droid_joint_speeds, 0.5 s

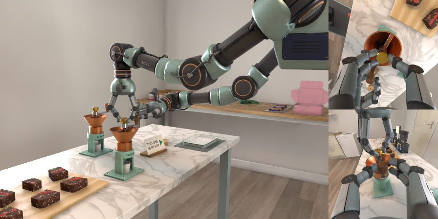R joints 33 -4 50 79 -74 -5, 631 23 206, 21 96 -17, 98 -21 0, 24, tips 0 -21 145, 12 19 147, -12 20 146. L joints 49 -14 56 -9 -106 -151, 636 112 211, -1 0 -100, 94 35 -1, 17, tips 0 17 144, 12 -19 146, -12 -16 146. Torso joints 842. Base. Camera 14 1005 422, 45 -88 -16, -89 -46 1

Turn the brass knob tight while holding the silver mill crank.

[0.00, 0.00, -0.01, 0.00, 0.00, 0.00, 0.81, 0.000, 0.000, 0.000, 0.000, 0.000, 0.000, 0.000, 0.000, 0.000, -0.01, 0.00, 0.01, 0.01, 0.01, 0.04, 0.82, 0.000, 0.052, 0.023, 0.000, -0.047, 0.017, 0.000, -0.040, 0.014, 0.000, 0.000, 0.000, 0.000]
